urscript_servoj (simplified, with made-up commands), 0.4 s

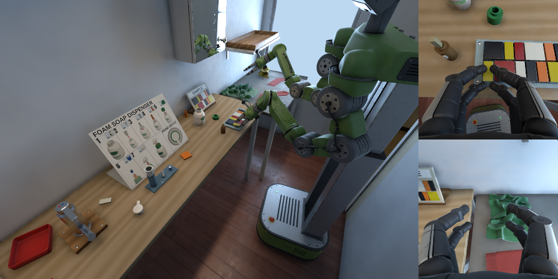R joints 44 -6 75 61 60 -104 96, 566 -509 206, 76 -11 -64, -14 -99 0, 67, tips 18 -41 147, 18 42 147, -18 42 147, -18 -41 147. L joints -41 -34 76 73 12 -99 149, 484 -47 47, 59 -10 -80, -17 -99 0, 4, tips 18 10 147, 18 -10 147, -18 -10 147, -18 10 147. Torso joints 659. Base. Camera 253 918 712, 32 -70 -63, -91 -40 -2
right: servoj([0.7662, -0.1090, 1.3069, 1.0704, 1.0402, -1.8220, 1.6773])
right: rq_move(119)
right: set_thumb([0.018, -0.041, 0.147])
right: set_index([0.018, 0.042, 0.147])
right: set_middle([-0.018, 0.042, 0.147])
right: set_ring([-0.018, -0.041, 0.147])
left: servoj([-0.7100, -0.5958, 1.3200, 1.2791, 0.2147, -1.7363, 2.5958])
left: rq_move(248)
left: set_thumb([0.018, 0.010, 0.147])
left: set_index([0.018, -0.010, 0.147])
left: set_middle([-0.018, -0.010, 0.147])
left: set_ring([-0.018, 0.010, 0.147])
set_torso([0.659])
set_base([0.000, 0.000, 0.0000])

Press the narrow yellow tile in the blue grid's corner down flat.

right: rq_move(118)
right: set_ring([-0.018, -0.042, 0.147])
left: servoj([-0.6937, -0.5568, 1.3093, 1.2462, 0.2176, -1.7237, 2.5770])
left: rq_move(249)
set_base([0.000, 0.000, -0.0002])
